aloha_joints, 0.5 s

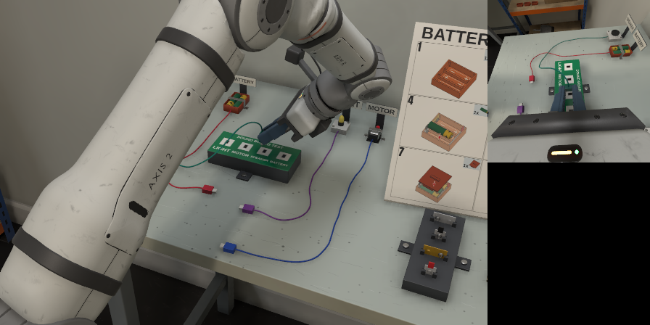R joints 39 47 84 47 71 49, 608 -246 72, 29 65 -70, 92 -40 0, 13. Torso joints 435. Camera -281 -212 680, 80 1 -60, 0 -100 -1
[0.679, 0.829, 1.471, 0.814, 1.232, 0.864, 0.12, 0.435]

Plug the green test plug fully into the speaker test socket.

[0.686, 0.857, 1.461, 0.822, 1.226, 0.842, 0.07, 0.435]
